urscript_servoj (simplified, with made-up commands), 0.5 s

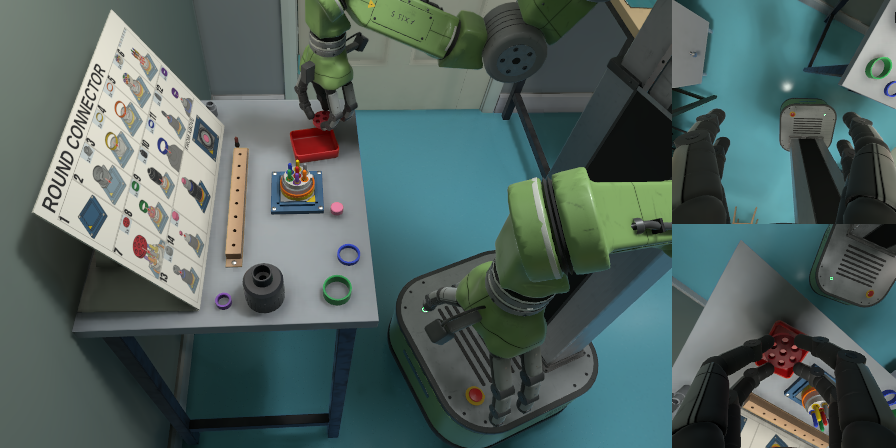R joints 25 -21 37 96 122 145 -13, 369 -332 77, 0 -1 -100, -34 94 -1, 21, tips 19 -18 145, 18 19 146, -18 18 145, -18 -20 146. L joints 1 -43 87 69 118 150 -152, 403 201 176, 0 0 -100, 0 -100 0, 126, tips 18 74 147, 18 -74 147, -18 -74 147, -18 74 147. Torso joints 752. Base. Camera 667 343 749, -26 -52 -81, -92 40 4
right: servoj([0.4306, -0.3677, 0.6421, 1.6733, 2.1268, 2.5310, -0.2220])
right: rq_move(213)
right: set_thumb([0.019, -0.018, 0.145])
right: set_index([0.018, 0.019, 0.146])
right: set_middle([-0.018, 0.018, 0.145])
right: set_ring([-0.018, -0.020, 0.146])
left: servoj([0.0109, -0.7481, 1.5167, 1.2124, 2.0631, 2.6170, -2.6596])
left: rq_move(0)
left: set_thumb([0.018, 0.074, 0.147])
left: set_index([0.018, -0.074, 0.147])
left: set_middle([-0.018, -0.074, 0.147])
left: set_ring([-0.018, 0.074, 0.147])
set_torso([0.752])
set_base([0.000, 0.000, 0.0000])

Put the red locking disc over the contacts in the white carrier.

right: servoj([0.1363, -0.1902, 0.6642, 1.5351, 2.0182, 2.6721, -0.0106])
right: rq_move(243)
right: set_thumb([0.019, -0.015, 0.144])
right: set_index([0.018, 0.012, 0.144])
right: set_middle([-0.018, 0.014, 0.144])
right: set_ring([-0.018, -0.013, 0.144])
left: servoj([0.0114, -0.7502, 1.5171, 1.2145, 2.0636, 2.6172, -2.6600])
